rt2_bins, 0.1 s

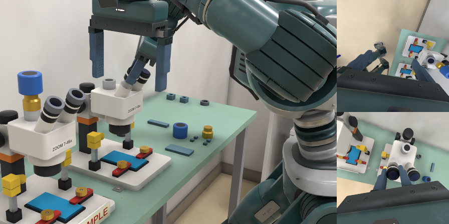R 399 32 258, 47 -17 -86, 10 -96 25, 31. L 329 366 351, 1 -1 -100, 94 -35 1, 110. Base. Camera 175 1018 541, 12 -93 -35, -99 -15 4

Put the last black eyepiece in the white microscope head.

0 129 128 126 128 128 128 254 128 128 128 128 128 128 0 128 128 128
